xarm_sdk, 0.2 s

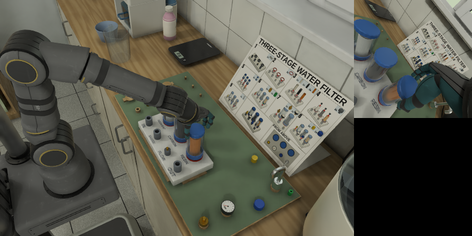R 447 -88 169, -1 0 -100, 97 23 -1, 64, tips 12 1 104, 18 77 105, 3 78 105. Base. Camera 133 -571 822, 32 61 -72, 89 -46 -1
arm.set_servo_cartesian([447.4, -88.4, 169.3, -179.2, 0.0, 103.0])
arm.set_gripper_position(676)
arm.move_thumb(12.5, 0.8, 104.3)
arm.move_index(17.8, 77.2, 105.2)
arm.move_middle(3.0, 77.7, 105.1)
base.move(0.0, 0.0, 0.0)

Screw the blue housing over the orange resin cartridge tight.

arm.set_servo_cartesian([448.4, -87.6, 170.2, -179.9, 0.2, 135.5])
arm.set_gripper_position(681)
arm.move_thumb(12.7, 0.2, 104.3)
arm.move_index(17.8, 76.5, 105.2)
arm.move_middle(2.9, 77.1, 105.1)
